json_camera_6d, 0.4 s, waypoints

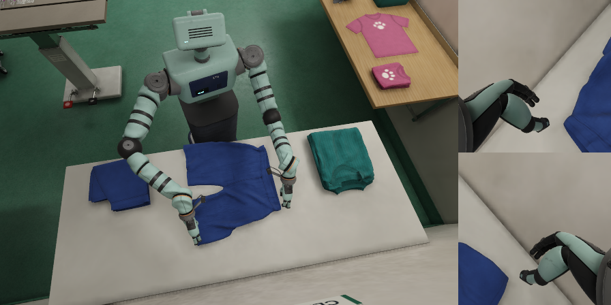R -137 357 927, 6 58 81, 25 78 -57, 35, tips 13 16 104, 18 63 105, 4 63 105. L 248 218 981, 2 49 87, -11 -86 49, 34, tips 12 -16 104, 17 -62 105, 3 -62 105. Base. Camera 1147, 0 -37 -93
{"right": {"position": [-0.137, 0.357, 0.927], "rotation": [0.966, -0.240, 0.093, 0.250, 0.781, -0.572], "gripper": 0.035, "thumb": [0.013, 0.016, 0.104], "index": [0.018, 0.063, 0.105], "middle": [0.004, 0.063, 0.105]}, "left": {"position": [0.248, 0.218, 0.981], "rotation": [-0.993, 0.106, -0.042, -0.113, -0.862, 0.493], "gripper": 0.034, "thumb": [0.012, -0.016, 0.104], "index": [0.017, -0.062, 0.105], "middle": [0.003, -0.062, 0.105]}, "base": [0.000, 0.000, 0.000]}

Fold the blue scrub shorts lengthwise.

{"right": {"position": [-0.137, 0.383, 0.992], "rotation": [0.966, -0.241, 0.093, 0.250, 0.782, -0.571], "gripper": 0.035, "thumb": [0.013, 0.016, 0.104], "index": [0.018, 0.063, 0.105], "middle": [0.004, 0.063, 0.105]}, "left": {"position": [0.248, 0.244, 1.046], "rotation": [-0.993, 0.108, -0.041, -0.114, -0.859, 0.499], "gripper": 0.033, "thumb": [0.013, -0.016, 0.105], "index": [0.017, -0.062, 0.105], "middle": [0.003, -0.062, 0.105]}, "base": [0.000, 0.000, 0.000]}
